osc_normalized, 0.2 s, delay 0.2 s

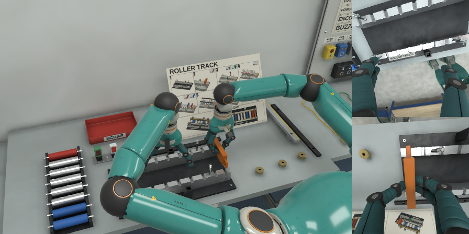R 495 38 111, -1 0 -100, 18 98 0, 12, tips 0 -15 144, 12 14 146, -12 14 146. L 460 267 173, 1 0 -100, -44 -90 -1, 126, tips 0 75 145, 12 -74 147, -12 -74 147. Base. Camera -265 631 1003, 69 -38 -62, -48 -88 0

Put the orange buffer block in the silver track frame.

[0.002, -0.004, -0.032, 0.000, 0.000, 0.000, 1.00, 0.000, 0.000, 0.000, 0.000, 0.000, 0.000, 0.000, 0.000, 0.000, 0.000, 0.000, 0.000, 0.000, 0.000, 0.000, -1.00, 0.000, 0.000, 0.000, 0.000, 0.000, 0.000, 0.000, 0.000, 0.000, 0.000, 0.000, 0.000]
